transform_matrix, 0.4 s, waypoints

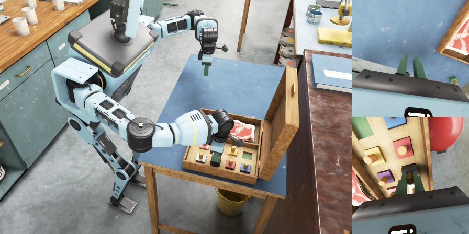R 618 -145 61, -1 0 -100, 11 -99 0, 17. L 415 277 177, 0 0 -100, 26 -97 0, 16. Base. Camera 774 -923 996, -30 68 -67, 91 41 0
right matrix: 0.994 0.107 -0.005 0.618 0.107 -0.994 0.000 -0.145 -0.005 0.000 -1.000 0.061; gripper: 0.017
left matrix: 0.966 0.257 0.004 0.415 0.257 -0.966 0.003 0.277 0.005 -0.002 -1.000 0.177; gripper: 0.016
base: 0.000 0.000 0.000

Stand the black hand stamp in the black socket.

right matrix: 0.994 0.107 -0.006 0.619 0.107 -0.994 -0.001 -0.145 -0.006 0.000 -1.000 0.055; gripper: 0.011
